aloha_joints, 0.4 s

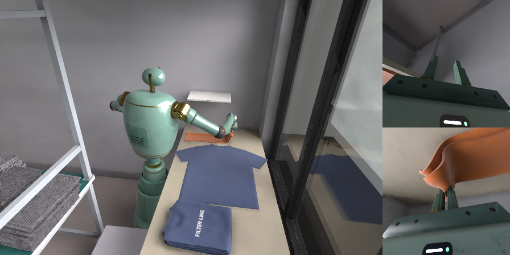R joints 36 51 -26 77 82 -75 4, 566 -444 883, 45 14 -88, -35 94 -4, 8. L joints 41 61 -79 129 47 -71 68, 353 205 834, 37 -20 -91, 48 88 0, 39. Torso joints 363. Base. Camera -1192 -948 1877, 79 40 -47, 46 -89 1
[0.715, 1.068, -1.374, 2.258, 0.819, -1.241, 1.184, 0.35, 0.620, 0.885, -0.451, 1.340, 1.434, -1.311, 0.073, 0.07, 0.363, 0.000, 0.000, 0.000]

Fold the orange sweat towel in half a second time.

[0.715, 1.068, -1.374, 2.257, 0.819, -1.241, 1.184, 0.35, 0.605, 0.957, -0.486, 1.645, 1.365, -1.429, 0.372, 0.04, 0.363, 0.000, 0.000, 0.000]
